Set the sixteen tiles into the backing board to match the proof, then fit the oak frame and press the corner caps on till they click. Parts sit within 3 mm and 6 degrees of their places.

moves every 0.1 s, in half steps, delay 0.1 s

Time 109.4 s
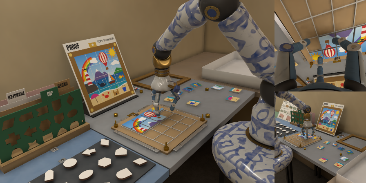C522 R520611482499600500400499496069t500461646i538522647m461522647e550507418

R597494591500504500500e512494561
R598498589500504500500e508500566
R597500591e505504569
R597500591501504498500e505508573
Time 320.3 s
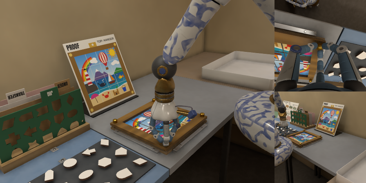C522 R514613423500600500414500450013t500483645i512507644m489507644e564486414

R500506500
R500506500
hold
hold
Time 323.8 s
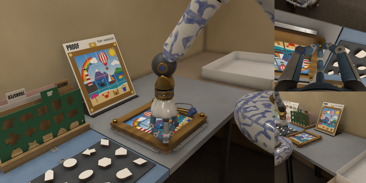C522 R514611423500600500414500450007t500489647i510506647m489506646e565485414

Ri500500499m504498500
Ri501500499m504498500
Rt500501499i498499499m500500499
Rt500507497i491495496m506496496
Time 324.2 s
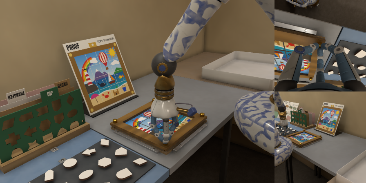C522 R514611423500600500414500450005t500487647i509505646m493505647e565485414

R501502498m506496496
R500506500i490495495m507496495
R502512501t500506497i490494494m509495495
R502514501t500507496i489494493m510495494
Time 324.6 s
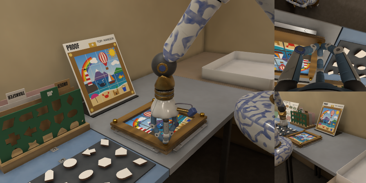C522 R514611423500600500414500450003t500489646i508505647m492504646e565485414

R502514501t500508496i488493493m511494494
R502514501t500509496i487492492m512493493
R500512500i486492492
R500506500t500504498i492495496m507496496
R502502501
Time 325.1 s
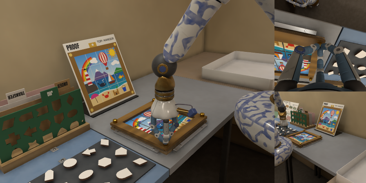C522 R514611423500600500414500450003t500490646i508505647m492504646e565486414

R502498501
Rt500503499i494496497m505497497
R500498500t500497500i501500498m499501499
Rt500491501i508504500m491505500
Rt500488501i511506500m489506501
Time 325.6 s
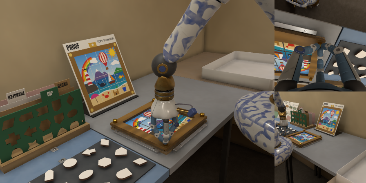C522 R514611423500600500414500450004t500489645i508505646m492505646e565485414

Rt500490501i511506501
Rt500495500i506503500
Rt500499500
hold
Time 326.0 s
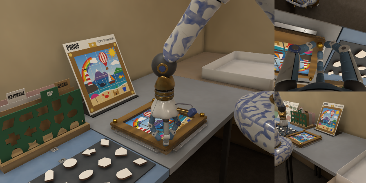C522 R514611423500600500414500450027t500478646i519511646m482511647e565485414

R500504500
R500510500
R500512500
R500510500m500500499
hold
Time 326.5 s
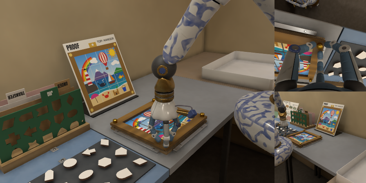C522 R514613423500600500414500450027t500478647i519511646m481511647e564486414

hold
R502500501t500503500i498499500m503499500
Rt500505500i496498500m504498500
R500500500t500505500
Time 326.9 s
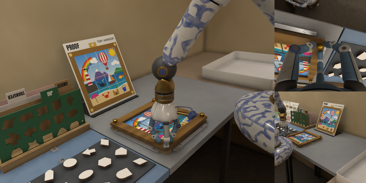C522 R514613423500600500414500450025t500479647i518510646m482510646e564487414

Rt500505500i496498500m504497500
Rt500503500i496498500m504498500
Rt500500499i496498500m504498500
Rt500499499i496498500m504498500
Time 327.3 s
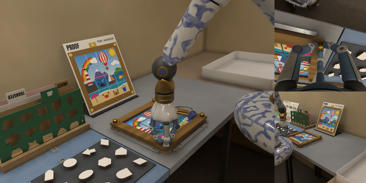C522 R514613423500600500414500450016t500483647i514508647m487508647e564487414

Rt500502499i499499499m501499499
Rt500510497i491495495m509495495
Rt500517493i483490489m517490489
Rt500521489i477487484m523487484
Rt500517491i481488487m519489487
Rt500514493i485490490m514491491
hold
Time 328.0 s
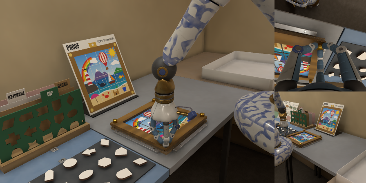C522 R514614423500600500414500450012t500485646i512507646m489506646e564487414

hold
R500496500t500515493i484489490m515491490
R500492500t500516492i482489489m517490489
Rt500518490i480487486m519489487
R501494498t500520489i478486484m521488485
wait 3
R500496500
R500498500t500515492i483489489m516491490
Rt500505498i494496497m505497497
Rt500499500i500501500m499500500
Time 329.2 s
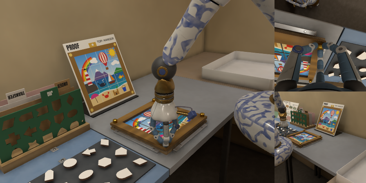C522 R514613423500600500414500450013t500483647i513507647m489506646e564487414

Rt500499500i501501500m499501500
Rt500499500i501501500m499501500
Rt500498499i502501499m499501499
Rt500496499i504502499m495503499
Ri504502500m495503500
Rt500498500m495503501
hold
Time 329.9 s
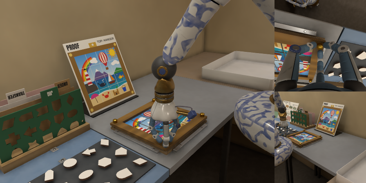C522 R514613423500600500414500450022t500479646i516510646m485509645e564487414

Rt500499500i503501500m497502501
hold
Rt500498500i503502500m497502500
R500496500m498501500
R500488500t500497500i502502500m497501500
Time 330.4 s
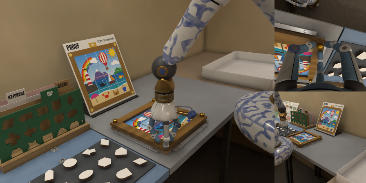C522 R514613423500600500414500450030t500477646i520512646m480512646e564487414

R502468501t500492500i507504500m493504500
R502442501t500487500i511506500m489506500
R504410500t500488500i511506500m489506500e553458498
R514390502
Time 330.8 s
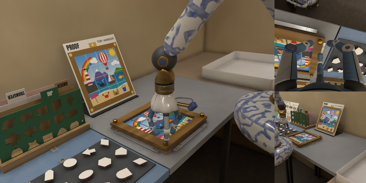C522 R514604423500600500414500450048t500467647i528516646m473516646e568483414

R544402503
R569430506
R567464505
R554488505
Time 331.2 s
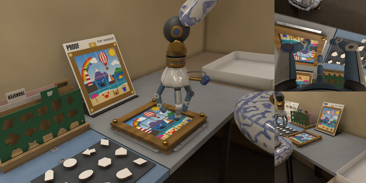C522 R525585424499600500414499450059t500462646i533519646m467519647e585471417

R536500502
R523500503
R510500502
hold
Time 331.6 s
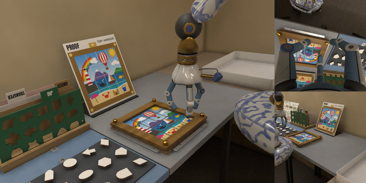C522 R532585424499600500414499450059t500462646i533519646m467519647e592468419

hold
hold
hold
hold
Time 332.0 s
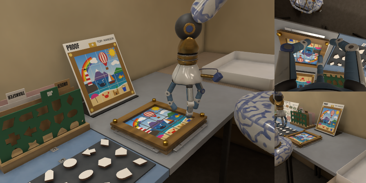C522 R532585424500600500414500450059t500462646i533519646m467519647e592468419

hold
hold
hold
hold
